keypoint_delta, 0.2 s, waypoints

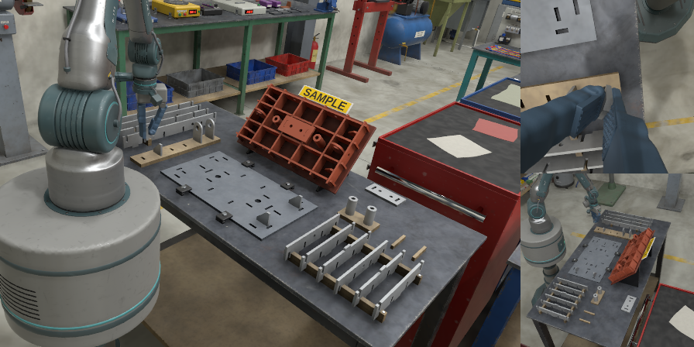R -275 586 1226, 0 100 0, -93 0 -36, 5. Base. Camera 692, 6 49 87, 99 -12 0

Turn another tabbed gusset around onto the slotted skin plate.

R508498490497500491504500507 B500500500
